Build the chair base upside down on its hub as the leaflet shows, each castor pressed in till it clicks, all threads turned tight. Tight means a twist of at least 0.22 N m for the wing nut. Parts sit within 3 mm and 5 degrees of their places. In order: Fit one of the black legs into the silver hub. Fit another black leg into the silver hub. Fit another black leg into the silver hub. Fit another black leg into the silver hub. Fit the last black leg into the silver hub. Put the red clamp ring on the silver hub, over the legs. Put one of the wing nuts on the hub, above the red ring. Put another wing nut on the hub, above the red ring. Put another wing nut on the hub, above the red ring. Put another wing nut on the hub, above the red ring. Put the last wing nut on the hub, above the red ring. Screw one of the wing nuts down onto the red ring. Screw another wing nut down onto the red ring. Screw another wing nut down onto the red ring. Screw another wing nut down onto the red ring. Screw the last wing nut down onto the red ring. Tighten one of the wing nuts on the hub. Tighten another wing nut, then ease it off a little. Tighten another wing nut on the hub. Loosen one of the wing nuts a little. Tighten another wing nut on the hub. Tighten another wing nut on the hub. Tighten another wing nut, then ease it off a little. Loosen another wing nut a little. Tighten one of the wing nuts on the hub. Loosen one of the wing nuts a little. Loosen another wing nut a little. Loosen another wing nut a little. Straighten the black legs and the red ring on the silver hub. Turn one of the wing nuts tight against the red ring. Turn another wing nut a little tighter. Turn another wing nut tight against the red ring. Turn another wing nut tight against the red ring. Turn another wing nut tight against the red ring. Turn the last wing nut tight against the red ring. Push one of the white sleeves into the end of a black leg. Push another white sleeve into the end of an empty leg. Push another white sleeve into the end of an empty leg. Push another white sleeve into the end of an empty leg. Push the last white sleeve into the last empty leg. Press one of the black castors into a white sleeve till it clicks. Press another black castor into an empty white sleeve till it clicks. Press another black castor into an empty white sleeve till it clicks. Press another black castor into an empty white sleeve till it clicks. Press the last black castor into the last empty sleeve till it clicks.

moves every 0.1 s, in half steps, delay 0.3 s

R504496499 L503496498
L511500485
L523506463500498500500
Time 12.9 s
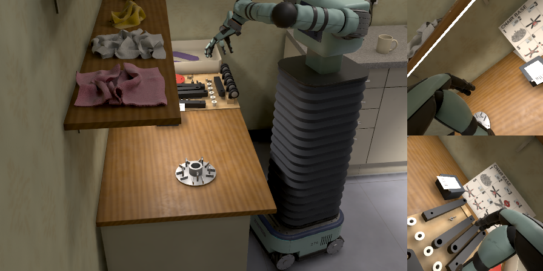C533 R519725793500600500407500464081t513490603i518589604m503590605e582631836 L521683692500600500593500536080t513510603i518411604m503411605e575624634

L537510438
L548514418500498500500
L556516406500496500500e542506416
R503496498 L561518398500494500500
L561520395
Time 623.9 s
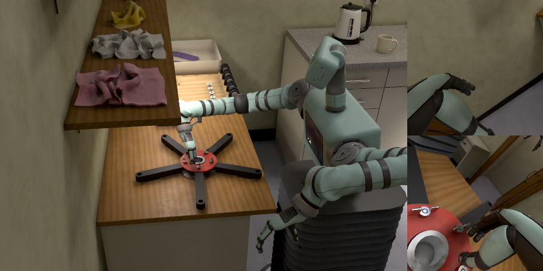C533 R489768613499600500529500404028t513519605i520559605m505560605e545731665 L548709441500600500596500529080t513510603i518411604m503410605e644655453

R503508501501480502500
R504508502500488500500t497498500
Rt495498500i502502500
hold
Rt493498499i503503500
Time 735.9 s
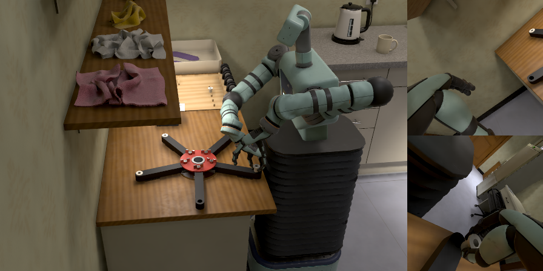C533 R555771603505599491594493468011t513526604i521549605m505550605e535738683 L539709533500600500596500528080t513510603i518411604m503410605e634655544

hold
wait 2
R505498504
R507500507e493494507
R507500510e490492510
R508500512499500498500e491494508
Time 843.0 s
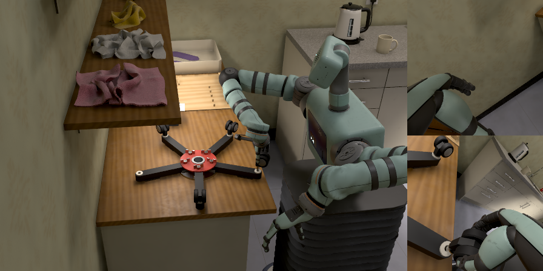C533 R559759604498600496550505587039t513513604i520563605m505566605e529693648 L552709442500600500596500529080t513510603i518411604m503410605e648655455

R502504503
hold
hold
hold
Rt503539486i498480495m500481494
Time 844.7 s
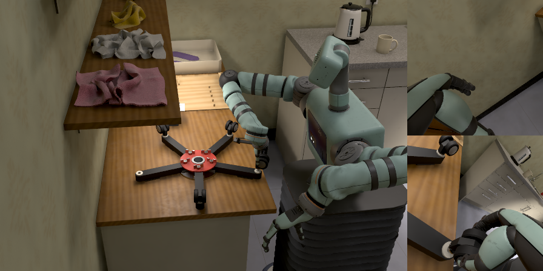C533 R559762605501600495547504588039t513514604i519563605m506566605e530696650 L552709442500600500596500529080t513510603i518411604m503410605e647655455

R504514502
R501514502
R501520502
R499522503
hold
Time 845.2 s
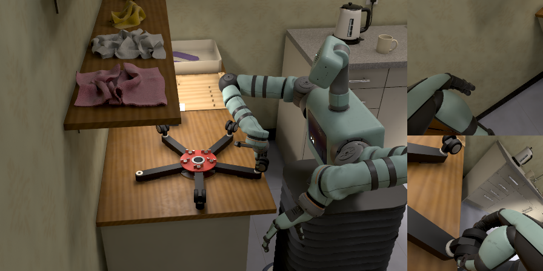C533 R559766605500600496545503589038t513514604i519564605m506566605e529699648 L552709442500600500596500529080t513510603i518411604m503410605e647655455

hold
R499512503
R499506503
R498500501
R501494502
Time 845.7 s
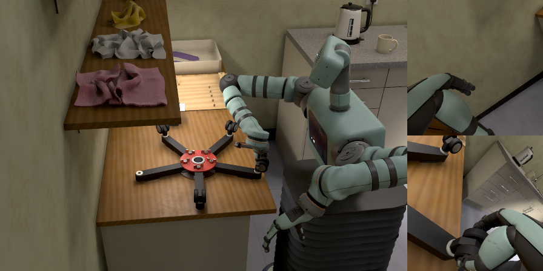C533 R559767605500600497545503589038t512513604i519563605m506565604e529700648 L552709442500600500596500529080t513510603i518411604m503410605e647655455

R501492502
R500490500
hold
hold
Rt503534489i499482496m499483495
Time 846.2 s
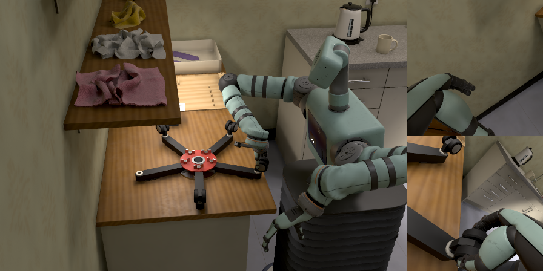C533 R559766605500600497546503589038t512513604i519563605m506566605e529699648 L552709442500600500596500529080t513510603i518411604m503410605e647655455

Rt501512498i500494499m499494499
Rt500499500i500501500m500501500
Rt500499500
Rt500499500i499501500m501501500
Rt500498500i499502500m500501500
Rt500494500i500505500m500505500
Rt500490499i501512499m500511499
Rt501492500i501509500m499510500
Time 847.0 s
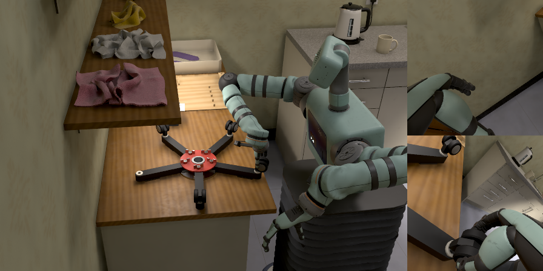C533 R559765605500600496546503589044t512511605i519566605m506568605e529698648 L552709442500600500596500529080t513510603i518411604m503410605e648655455

Rt501496500i501504500m499504500
Rm499499500
Rt500501500m500497500
hold
hold
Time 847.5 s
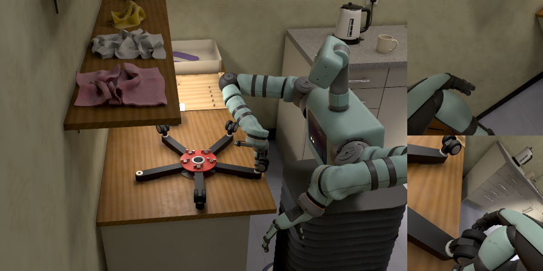C533 R559765605500600496546503589063t513502604i520576605m505578605e529698648 L552709442500600500596500529080t513510603i518411604m503410605e647655455

hold
R502484503
R502468503
R503452501
R503442501
R501446502
R501456502
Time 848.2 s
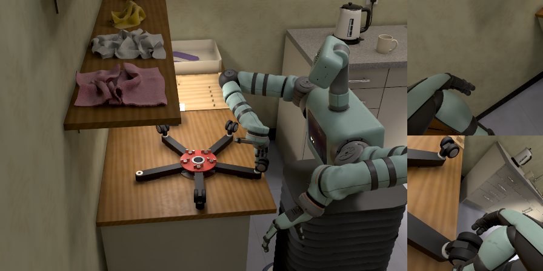C533 R559761605500600496545503589061t513503604i520576605m505576605e529695648 L552709442500600500596500529080t513510603i518411604m503410605e647655455

R501474502
hold
hold
hold
B500499500
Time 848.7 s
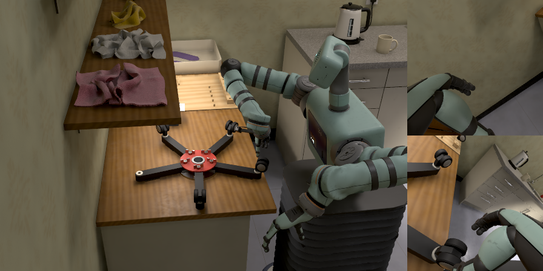C533 R559750604500600496545504589061t513503604i520576605m505576605e530684649 L552709442500600500596500529080t513510603i518411604m503410605e647655455

B500494500
B500488500
B500482500
B500476500
B500469500
B500464500
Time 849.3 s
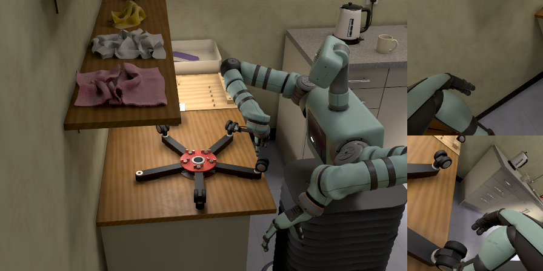C533 R559750606500600497545503589061t513503604i520576605m505576605e530684652 L552709444500600500596500529080t513510603i518411604m503410605e647655458

B500459500
B501453500
B501449500
B500445500
B500441500
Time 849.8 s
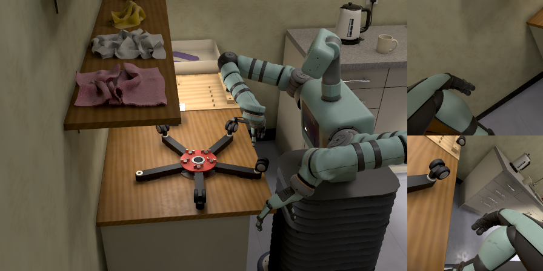C533 R557750623500600496546503589061t513503604i520576605m505576605e528684670 L550709460500600500596500529080t513510603i518411604m503410605e645655476

B500437500
B500435500
B501432500
B501431500
B500429500
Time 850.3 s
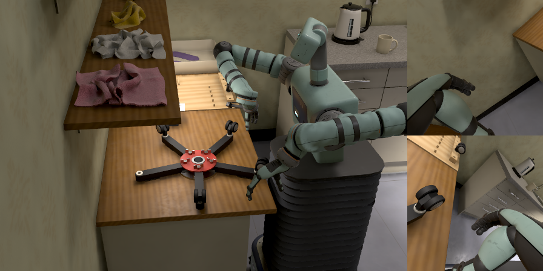C533 R553750656500600496545503589061t513503604i520576605m505576605e524684701 L546709494500600500596500529080t513510603i518411604m503410605e641655507

B500429500
B501429500
B501429500
B500430500
B500432500
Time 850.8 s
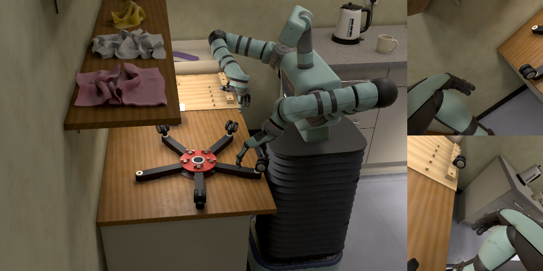C533 R548750695500600496545503589061t513503604i520576605m505576605e519684739 L541709533500600500596500529080t513510603i518411604m503410605e636655546

B501434500
B501437501
B500440501
B500444500
B500448500
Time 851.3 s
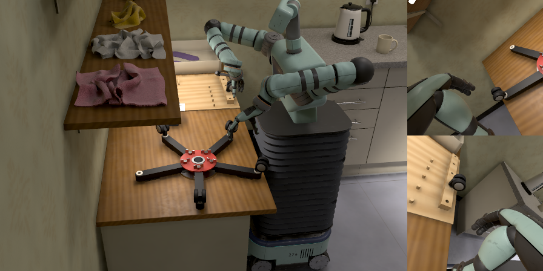C533 R543750734500600496545503589061t513503604i520576605m505576605e514684778 L536709572500600500596500529080t513510603i518411604m503410605e632655584

B500453500
B500457500
B500462500
B500468500
B500474500
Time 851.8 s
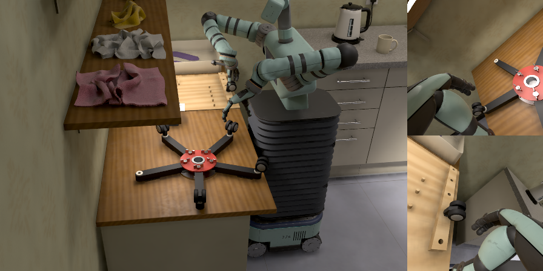C533 R539750764500600496545503589061t513503604i520576605m505576605e511684808 L533709602500600500596500529080t513510603i518411604m503410605e628655615

B500480500
B501487500
B501493500
hold
hold
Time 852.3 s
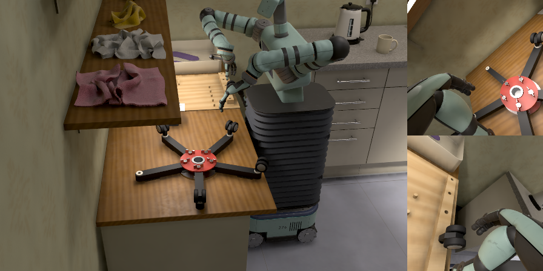C533 R537750780500600496545504589061t513503604i520576605m505576605e509684825 L531708618500600500596500529080t513510603i518411604m503410605e626655631

hold
hold
hold
hold
hold
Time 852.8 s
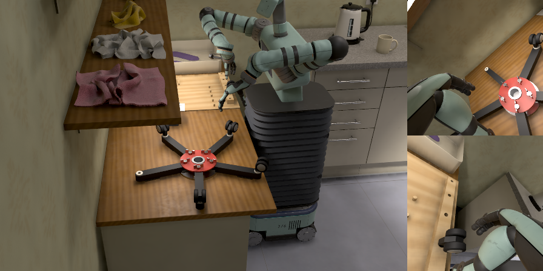C533 R537750782500600496545503589061t513503604i520576605m505576605e508684826 L530709620500600500596500529080t513510603i518411604m503410605e626655633

hold
R504498502502514503500
R503500505503532505500
R503502505506546508500
R503504505507556510500
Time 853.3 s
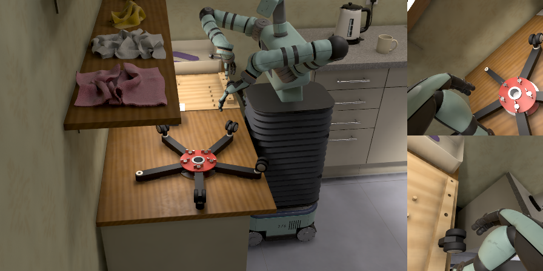C533 R537750782500600496545503589061t513503604i520576605m505576605e508684826 L530709620500600500596500529080t513510603i518411604m503410605e626655633

R505504507508562509500
R505502507513566508500
R503502505515568507500
R502504506513568505500t500501500
R502504506512568504500t500505500i500498500m500498500
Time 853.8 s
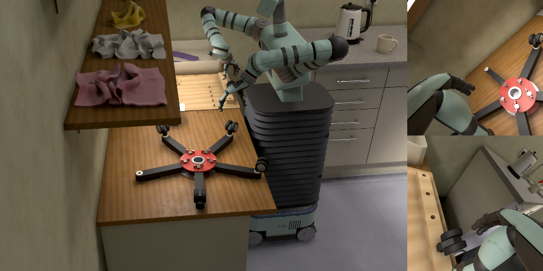C533 R537751783493600505580503560061t513503604i520576605m505576605e510683831 L530709620500600500596500529080t513510603i518411604m503410605e626655633

R502504506513568501500t500501500i500499500m500499500
R502504506513568498500
R500504507515568497500
R500504507514568495500
R500504507513568494500
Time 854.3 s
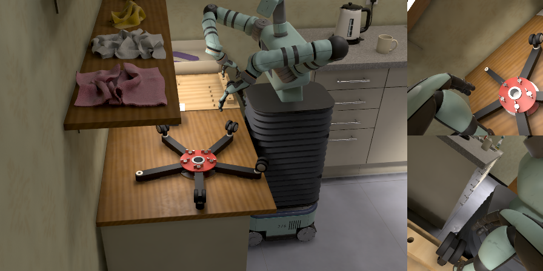C533 R538752785496598521600503505058t513505604i520575605m505575605e514683839 L530709620500600500596500529080t513510603i518411604m503410605e626655633

R500506507512568492500
R498506508510568490500e535498541
R500504510509566489500
R500504510507566488500
R501504509505562489500
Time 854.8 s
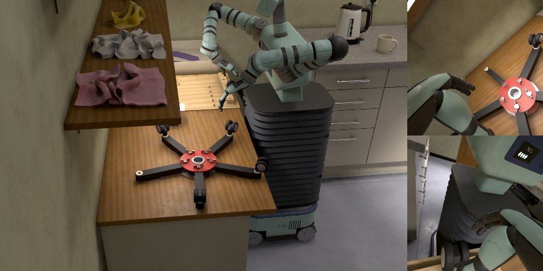C533 R538754787522593530577503436058t513504604i520575605m505575605e522684851 L530709620500600500596500529080t513510603i518411604m503410605e626655633

R501504509503554491500
R500504507502542492500
R501504504501528494500
R501502502501514497500
hold
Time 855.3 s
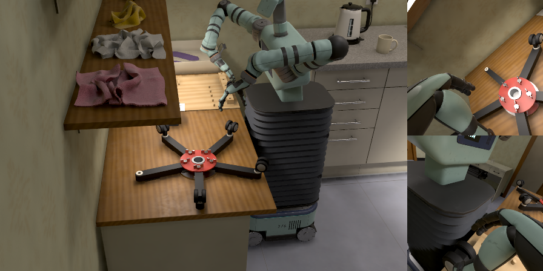C533 R538756788546588515527502404058t513504604i520575605m505575605e534684862 L530709620500600500596500529080t513510603i518411604m503410605e626655633

hold
R504508502501502502500
R504522502
R501528502503502501500
R501528502503502501500e485506493
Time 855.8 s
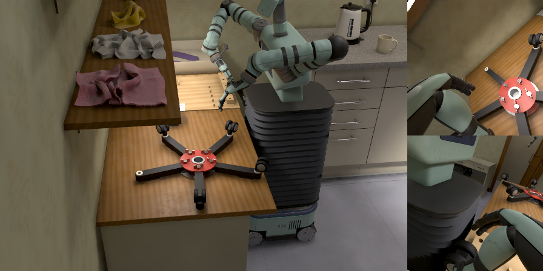C533 R538757789550586509514502401058t513504604i520575605m505575605e537684865 L530709620500600500596500529080t513510603i518411604m503410605e626655633

R503526501
R503522501
R501516502
R501512502
R503506501
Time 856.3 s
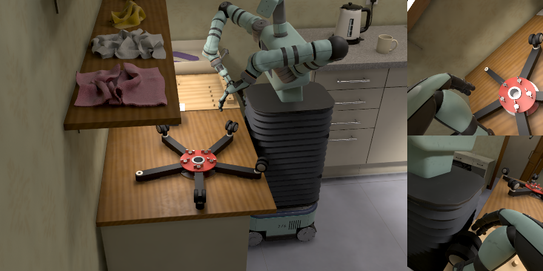C533 R539764789550586509512504401058t513504604i520575605m505575605e535687863 L530709620500600500596500529080t513510603i518411604m503410605e626655633

hold
hold
Rt500503500i500497500m500497500
Rt500505500i500495500m500495500
Rt500505500m500495500
Rt500505500i500495500m500495500
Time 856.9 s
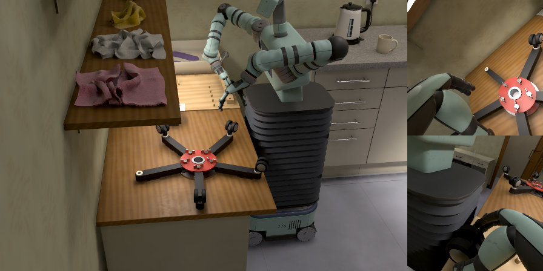C533 R539768789550586509512504401058t513504604i520575605m505575605e534689863 L530709620500600500596500529080t513510603i518411604m503410605e626655633

Rt500505500i500495500m500495500
Rt500505500i500495500m500495500
Rt500504500i500495500m500495500
Rt500499500i500498500m500499500
Rt500510499i500496500m500496499
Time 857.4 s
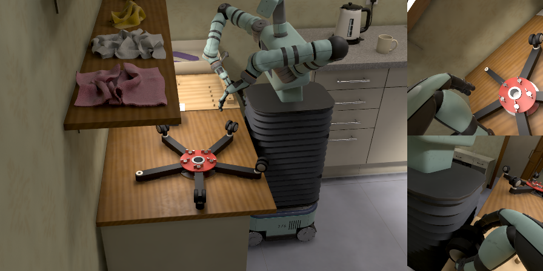C533 R539768789550586509512504401046t513510604i520569605m505569605e534689863 L530709620500600500596500529080t513510603i518411604m503410605e626655633

Rt501521496i499492498m500491497
Rt502528493i499487497m499487496
R501496502
R501492502t503527493i499486498m499486496
R502486499
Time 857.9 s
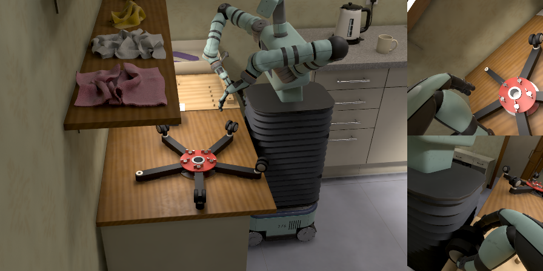C533 R539768789550586509512504401040t513513604i520565605m506565605e534689863 L530709620500600500596500529080t513510603i518411604m503410605e626655633

R502482499i499486497m500486496
R501474502
R501468502
R503468501
R503474501
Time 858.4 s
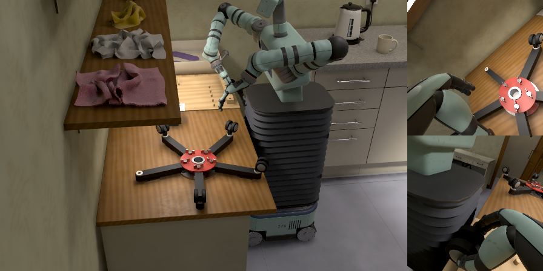C533 R539766789550586509512504401038t513514604i520564605m505565605e534688863 L530709620500600500596500529080t513510603i518411604m503410605e626655633

R503486501
R500494500
hold
hold
hold
